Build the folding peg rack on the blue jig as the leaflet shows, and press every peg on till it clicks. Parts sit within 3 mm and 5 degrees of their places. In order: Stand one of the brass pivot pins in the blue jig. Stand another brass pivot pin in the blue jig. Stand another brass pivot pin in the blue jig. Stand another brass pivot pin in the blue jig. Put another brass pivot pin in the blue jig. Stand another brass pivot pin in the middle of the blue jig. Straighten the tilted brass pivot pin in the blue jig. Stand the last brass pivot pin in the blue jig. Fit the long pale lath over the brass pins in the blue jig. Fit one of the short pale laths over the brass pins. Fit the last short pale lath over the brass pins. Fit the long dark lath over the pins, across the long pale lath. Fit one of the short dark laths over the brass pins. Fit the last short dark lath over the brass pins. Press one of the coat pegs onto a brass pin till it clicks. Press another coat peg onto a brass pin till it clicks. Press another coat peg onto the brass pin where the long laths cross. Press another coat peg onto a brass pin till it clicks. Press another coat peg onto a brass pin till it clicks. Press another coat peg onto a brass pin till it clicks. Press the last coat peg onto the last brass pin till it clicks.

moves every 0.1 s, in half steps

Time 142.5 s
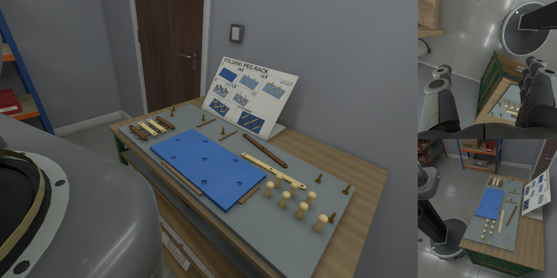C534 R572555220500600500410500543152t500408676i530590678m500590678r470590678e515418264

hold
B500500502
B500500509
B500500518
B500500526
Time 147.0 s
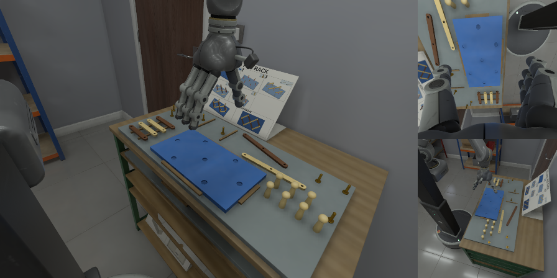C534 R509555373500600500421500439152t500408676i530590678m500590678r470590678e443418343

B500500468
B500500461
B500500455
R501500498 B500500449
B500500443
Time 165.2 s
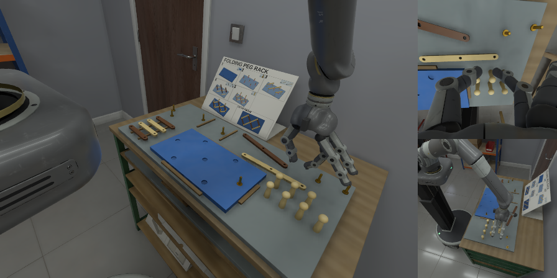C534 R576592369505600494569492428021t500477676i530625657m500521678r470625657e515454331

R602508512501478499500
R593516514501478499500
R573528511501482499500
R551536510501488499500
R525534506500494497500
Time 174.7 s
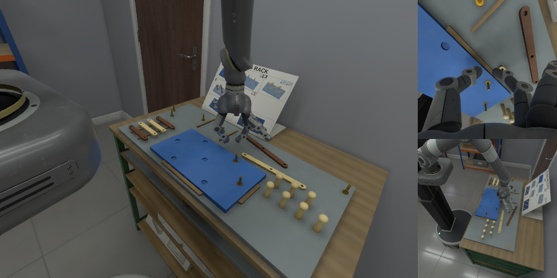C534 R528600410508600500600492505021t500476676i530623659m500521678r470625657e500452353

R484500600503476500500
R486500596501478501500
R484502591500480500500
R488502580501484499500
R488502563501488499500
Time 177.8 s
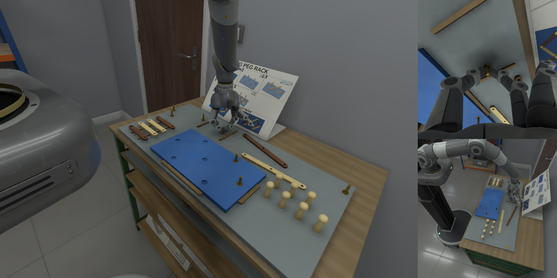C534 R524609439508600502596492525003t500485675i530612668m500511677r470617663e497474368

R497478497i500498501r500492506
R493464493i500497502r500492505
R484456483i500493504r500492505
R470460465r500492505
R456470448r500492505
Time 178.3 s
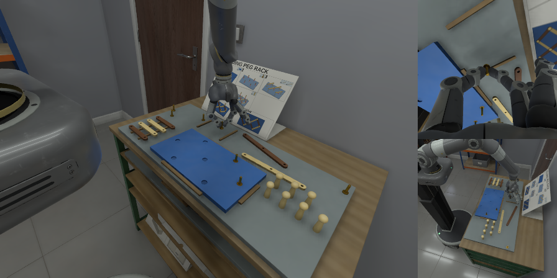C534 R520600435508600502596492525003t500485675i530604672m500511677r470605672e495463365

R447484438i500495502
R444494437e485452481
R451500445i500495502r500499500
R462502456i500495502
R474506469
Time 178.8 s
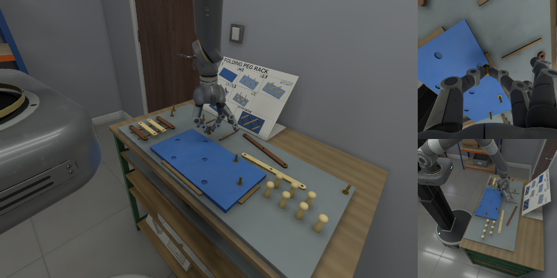C534 R508598421508600503596492525003t500485675i530598675m500511677r470599675e490449361

R485506481r500497501
R493504490
R497502497499500501500
hold
hold
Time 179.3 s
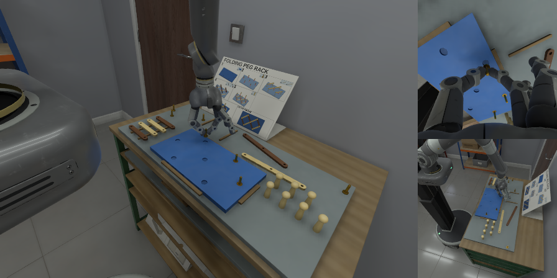C534 R504599417507600502596492525003t500485675i530595676m500511677r470596676e490449361

hold
Rr500498501
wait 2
R500506500
R500514500499500499500
R499522499
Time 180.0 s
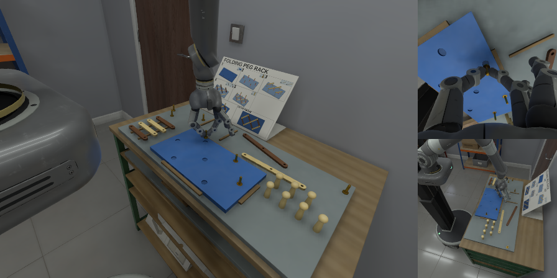C534 R504601417508600501596492525003t500485675i530595676m500511677r470595676e490450362

R497522500
R499518499
R501514499
R501512499
R500510500t500506498m500491497
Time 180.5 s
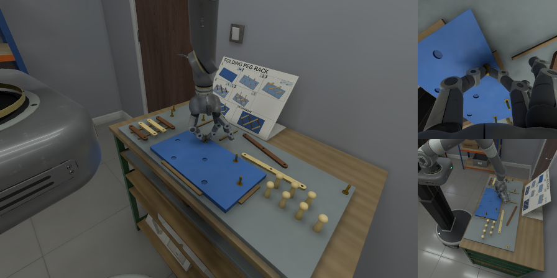C534 R504606417508600501596492525003t500485675i530595676m500511677r470594677e490453364

Rt500502499m500497499
Rt500499500m500501500
Rt500498500m500502500
Rt500497500m500503500
Rt500496500m500504500
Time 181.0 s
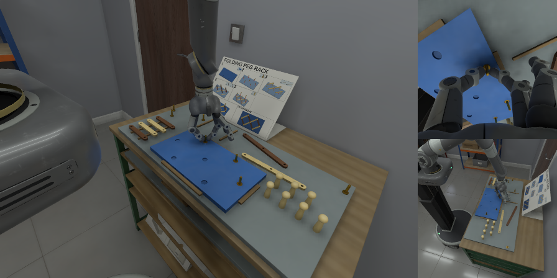C534 R504606417508600501596492525009t500483676i530595676m500515678r470594677e490454364

Rt500493500i500514493m500507500r500515492
Ri500517491r500517491
Ri500517490r500517490
Ri500516489m500502500r500515489
Ri500513490r500513490
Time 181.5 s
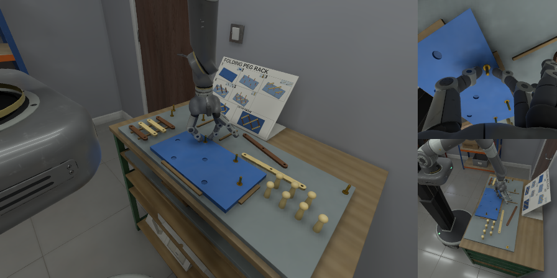C534 R504606417508600501596492525021t500476676i530619662m500521678r470617663e490454364

Rr500510492
Ri500503497
Ri500505496
Rr500501499
Ri500503497
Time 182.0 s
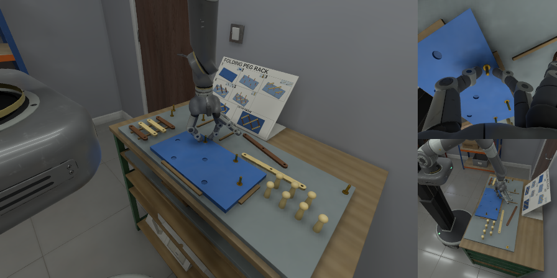C534 R504606417508600501596492525022t500476676i530624658m500521678r470624657e490454364

hold
R500498500
R500488500
R500478500
R500476506
R498478516
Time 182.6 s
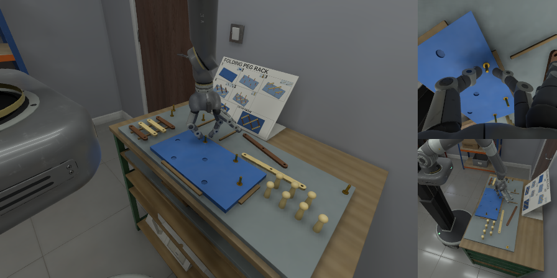C534 R504603417508600501596492525022t500476676i530624657m500521678r470625657e489451363

R497484535500502500500
R498490557500504500500
R498494576500508500500
R494498590500510500500e489544535
R494500599500512500500e487554539
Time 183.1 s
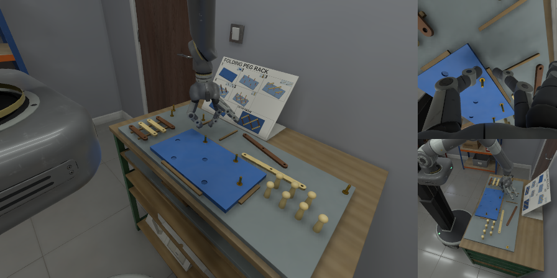C534 R503600434508600501598492520022t500476676i530624657m500521678r470625657e487458369

R495500603501512499500e482560542
R495500600501510499500
R494500596503510500500
R496502583503508500500
R498504565501506499500
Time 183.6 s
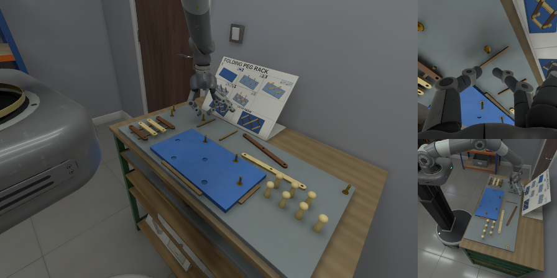C534 R502600461507600500599493510022t500476676i530624657m500521678r470625657e481477380

R499504545
R499504528
R501502513
hold
R501498501
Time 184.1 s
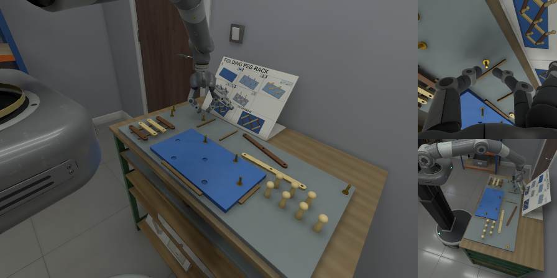C534 R501601468508600500599492508022t500476676i530624657m500521678r470625657e478484383

hold
R500500500
hold
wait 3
R500508500
R500518500
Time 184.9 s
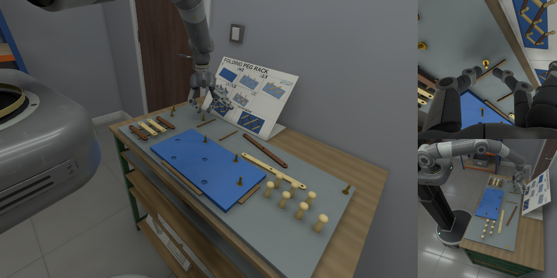C534 R502601468508600501599492508022t500476676i530624657m500521678r470625657e478485383

R500528500
R500532500t500504500m500496500
R501528499m500495500
R500518500t500504500m500495500
R500510500t500504500m500495500
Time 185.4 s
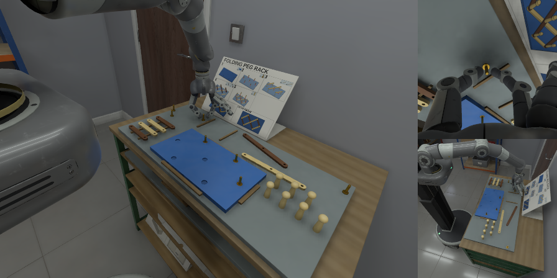C534 R502609468508600500599492508014t500480676i530624657m500517678r470625657e477491384

Rt500504500m500495500
R500500500t500504500m500495500
Rt500504500m500495500
Rt500504500m500495500
Rt500502499i500499501m500495498r500499501
Rt500505497i500494505m500491495r500495505
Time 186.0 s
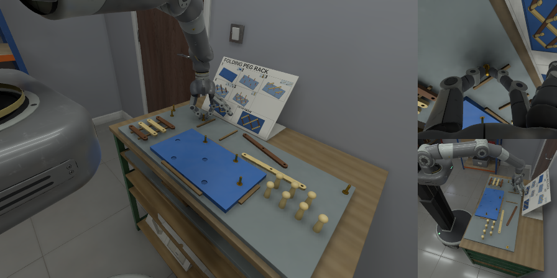C534 R502609468508600501599492508004t500484676i530624657m500512679r470624657e477491384

Rt500507496i500493506m500487493r500493506
R500498500i500492506r500492507
R500488500t500508497i500492506m500488495r500491507
R499474496i500492506r500493505
R496462481i500492505r500494504
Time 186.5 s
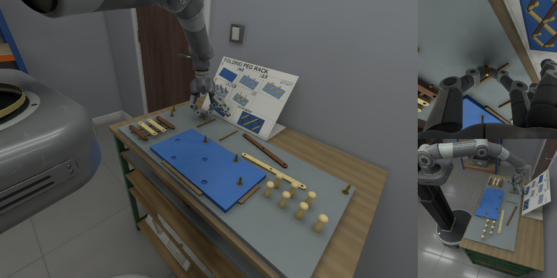C534 R502608468508600501599492508003t500484675i530614665m500510677r470613666e477488384

R490456466i500492505r500496503
R483462444i500492505r500496503
R477474426i500492505e518412464
R472484411i500492504r500499500e515416461
R470492404
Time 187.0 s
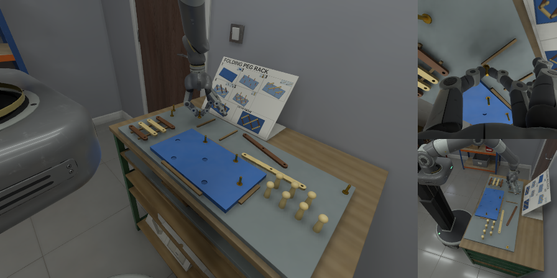C534 R496598451508600501599491508003t500484675i530600674m500511678r470606672e481465376

R466498400i500496502r500501499
R468500399i500496502r500496502
R468500399i500497501r500494503
R468500399
R469500400r500495503
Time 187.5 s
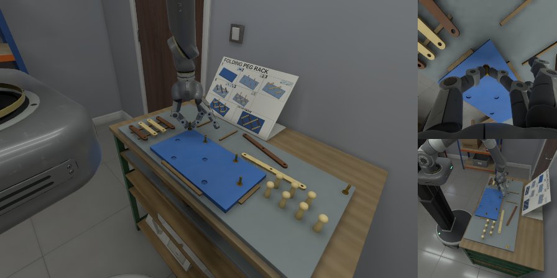C534 R488598426508600501599492508003t500484675i530594676m500511678r470602673e477447367

R468500401r500495502
R469502403e481464480
R470502407
R474502420r500498501
R479502434
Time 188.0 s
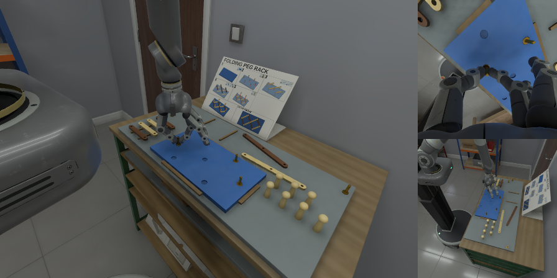C534 R479598397508600501599492508003t500484675i530594676m500511678r470596676e470436363

R484504454
R491506470
R496504484
R499502496
hold
hold
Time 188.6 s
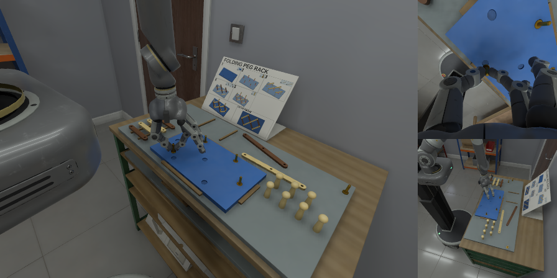C534 R477599390508600501599492508003t500484675i530594676m500511678r470595676e466435363

hold
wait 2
R500506500
R499516499499500499500
R500522500
R500522500
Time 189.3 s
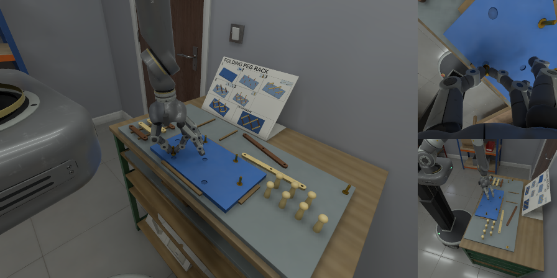C534 R477602390509600500599491508003t500484675i530594676m500511678r470595676e465438366

R500518500
R501514499
R500512500
R500510500t500506498m500491496
R500506500t500502499m500497499
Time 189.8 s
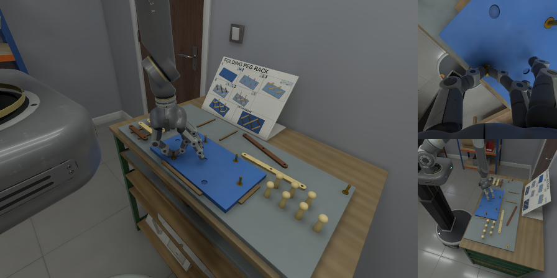C534 R477606390509600500599491508003t500484675i530594676m500511678r470595676e464441369

Rt500499500m500501500
Rt500498500m500502500
Rt500497500m500503500
Rt500496500m500504500
Rt500493500i500514493m500508500r500514492
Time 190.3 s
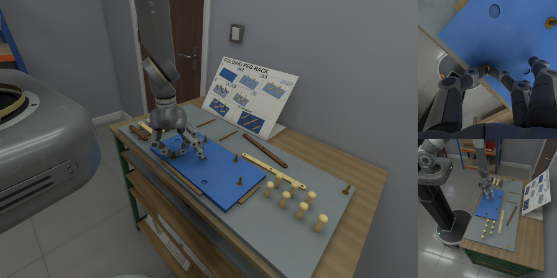C534 R477607390509600500599491508010t500481675i530594676m500514678r470595676e463441370

Rt500496500i500517491r500517491
Rt500497500i500517490r500519488
Ri500516489r500516489
Ri500513490r500512490
Ri500509493r500508494
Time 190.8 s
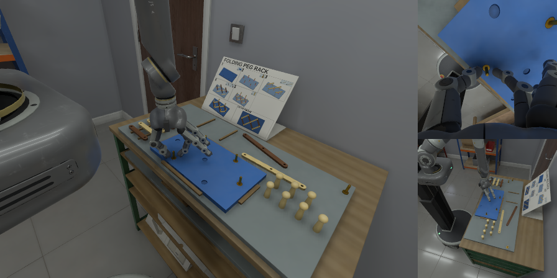C534 R477607390509600500599491508021t500477675i530619661m500521678r470620661e463441370

Ri500505496r500504496
hold
Ri500501499r500501499
hold
hold
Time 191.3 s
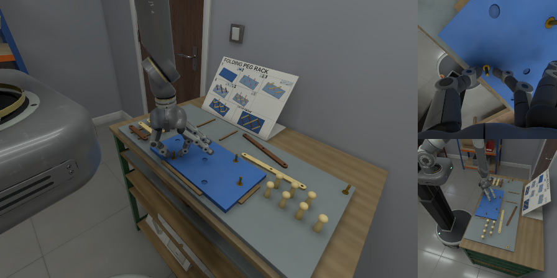C534 R477607390509600500599491508021t500477675i530623659m500521678r470625657e463441370

R500488500i500502498
R500476500
R498474504
R497478514
R495484535
